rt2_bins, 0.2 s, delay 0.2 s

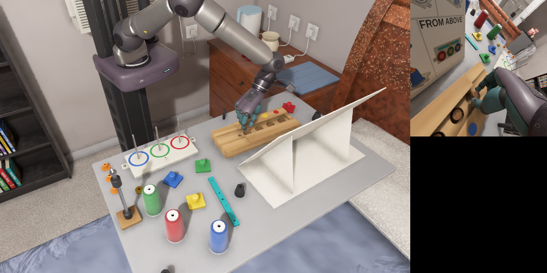R 555 155 63, 0 -1 -100, 0 -100 1, 7, tips 15 32 124, 15 63 125, 7 45 62, -10 43 56, -22 41 51. Base. Camera 1052 -483 754, -55 48 -68, 66 75 -1

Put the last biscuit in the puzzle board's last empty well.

0 129 129 121 128 128 128 255 128 128 128 128 128 128 128 128 128 128 128 128 128 128 128 128 128 128
